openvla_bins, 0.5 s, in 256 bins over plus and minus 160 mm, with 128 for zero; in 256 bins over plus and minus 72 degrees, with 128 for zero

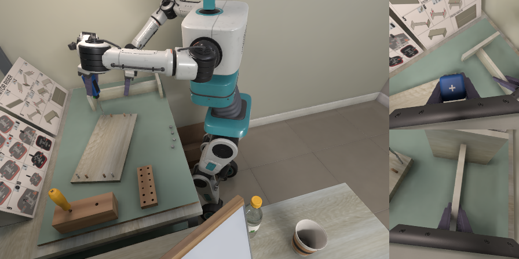R -413 -224 1322, -30 75 59, -27 -66 70, 16. L -495 -191 1062, -29 64 71, 18 -70 70, 42. Base. Camera 1534, -4 -72 -69

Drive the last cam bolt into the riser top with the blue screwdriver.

128 128 128 128 128 128 0 128 130 130 128 128 128 64 128 128 128
